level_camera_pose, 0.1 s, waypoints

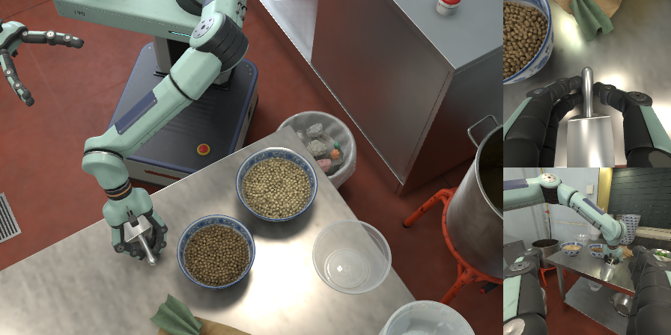R -477 1253 933, 84 7 -54, -54 3 -84, 152, tips 0 -92 177, 15 90 178, -15 90 178. L -257 1498 577, 25 87 -43, -87 0 -50, 13, tips 0 20 176, 15 -16 178, -15 -15 178. Camera 1547, 0 88 47, 100 0 0
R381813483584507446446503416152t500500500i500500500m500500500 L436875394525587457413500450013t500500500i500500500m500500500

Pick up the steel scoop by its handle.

L438862394525587457413500450000t500476489i500520491m500519492
